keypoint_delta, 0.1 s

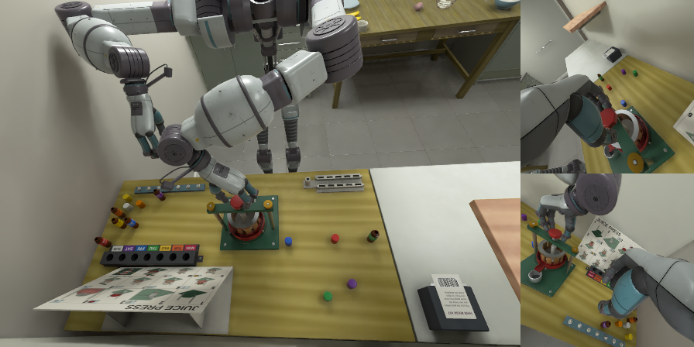R -397 552 514, 0 100 1, -4 1 -100, 40, tips 21 28 153, 34 89 155, 9 88 154. L -159 642 339, -2 100 -1, -98 -2 20, 49, tips 21 -23 153, 33 -92 154, 9 -92 155. Base. Camera 899, -10 82 56, 99 13 0

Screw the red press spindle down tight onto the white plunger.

R501501500500499504500499495t500500500i501500500 L501501498504500493498500513t500498500i501500500m500501500 B500500500
